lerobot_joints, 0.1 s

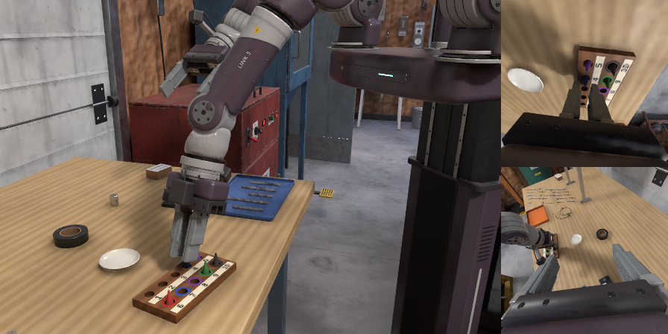R joints -1 -6 82 73 -56 -33 -149, 528 -82 263, 69 46 -56, 55 -83 0, 94. L joints -7 61 39 45 -37 23 75, 595 177 43, 29 20 -93, -57 82 0, 18. Torso joints 878. Camera 714 791 390, -34 -89 -31, -94 35 0
{"right_j1.pos": -0.8, "right_j2.pos": -6.4, "right_j3.pos": 82.2, "right_j4.pos": 73.5, "right_j5.pos": -55.6, "right_j6.pos": -33.0, "right_j7.pos": -149.1, "right_grip.pos": 100, "left_j1.pos": -6.9, "left_j2.pos": 61.1, "left_j3.pos": 39.3, "left_j4.pos": 44.9, "left_j5.pos": -37.0, "left_j6.pos": 23.1, "left_j7.pos": 74.7, "left_grip.pos": 19, "t1.pos": 878.2}

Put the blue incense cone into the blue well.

{"right_j1.pos": -0.8, "right_j2.pos": -6.4, "right_j3.pos": 82.2, "right_j4.pos": 73.5, "right_j5.pos": -55.6, "right_j6.pos": -33.1, "right_j7.pos": -149.1, "right_grip.pos": 100, "left_j1.pos": -7.0, "left_j2.pos": 62.6, "left_j3.pos": 39.2, "left_j4.pos": 43.7, "left_j5.pos": -37.5, "left_j6.pos": 22.8, "left_j7.pos": 75.3, "left_grip.pos": 19, "t1.pos": 878.3}
